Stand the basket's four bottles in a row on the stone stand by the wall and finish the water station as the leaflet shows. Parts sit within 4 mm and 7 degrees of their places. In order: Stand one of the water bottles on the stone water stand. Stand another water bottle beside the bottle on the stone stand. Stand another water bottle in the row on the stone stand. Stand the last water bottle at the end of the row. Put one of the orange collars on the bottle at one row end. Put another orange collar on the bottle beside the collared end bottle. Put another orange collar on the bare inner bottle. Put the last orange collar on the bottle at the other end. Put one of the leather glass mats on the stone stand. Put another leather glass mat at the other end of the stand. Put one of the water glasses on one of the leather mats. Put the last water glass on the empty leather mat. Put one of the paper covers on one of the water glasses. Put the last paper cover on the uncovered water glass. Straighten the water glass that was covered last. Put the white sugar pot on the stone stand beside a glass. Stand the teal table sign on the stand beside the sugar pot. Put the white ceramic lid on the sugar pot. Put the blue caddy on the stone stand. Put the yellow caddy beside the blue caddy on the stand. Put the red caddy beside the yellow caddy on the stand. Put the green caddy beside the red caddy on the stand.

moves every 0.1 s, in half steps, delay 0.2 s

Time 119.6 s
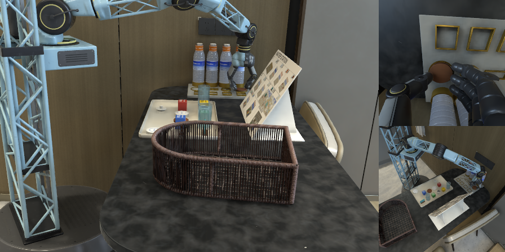C520 R568622756499599512400498503041t500467676i530531678m500531678r470531678e494508672

hold
R498474501
R499448498
R494428489
R487426477e492446463
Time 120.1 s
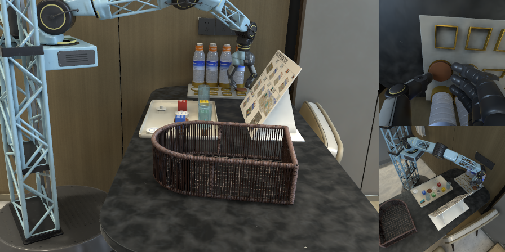C520 R568616756499599512400498503041t500467675i530531678m500531678r470531678e493505671

R469430451
R455436423
R443446405500498503500
R437458397
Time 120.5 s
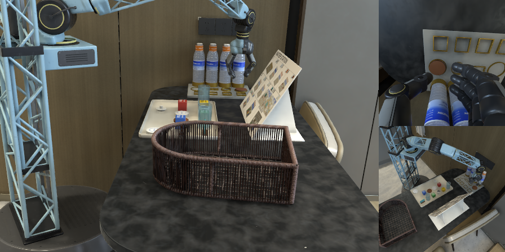C520 R562602746500599512400499503041t500467675i530531678m500531678r470531678e490489659

R435470391500498503500
R433476388
R430480387500498503500e455440400
R430486387e452448403
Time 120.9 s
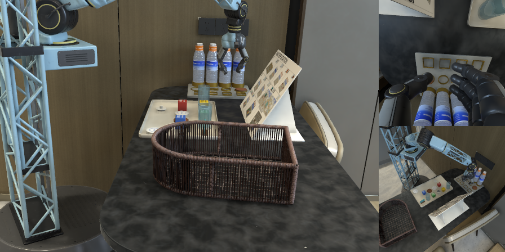C520 R549595724499599512400499501041t500467675i530531678m500531678r470531678e481471639

R433492385500496503500e450452410
R433494388
R432498386501498504500
R432502386
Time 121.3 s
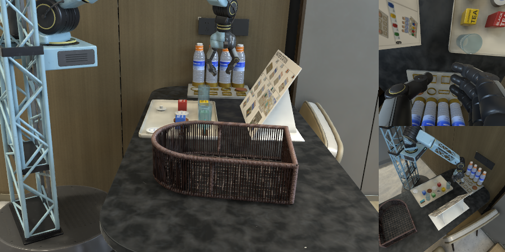C520 R534592700499599512400499499041t500467675i530531678m500531678r470531678e470460620

R433506388500498503500
R431508389
R431512389500498503500
R433516388
